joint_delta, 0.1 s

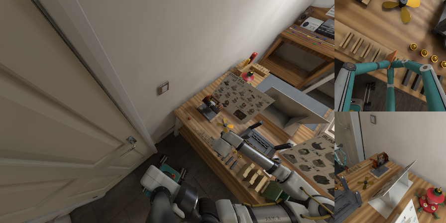R joints 122 52 -116 131 -107 77 9, 475 -191 107, 41 -11 -91, -32 -95 -3, 0, tips 0 -8 198, 4 3 199, -4 3 199. Torso joints 290. Base. Camera 106 27 996, 39 26 -88, 54 -84 -1

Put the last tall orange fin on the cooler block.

R522503508498527509487516t500515494i480488490m518488490
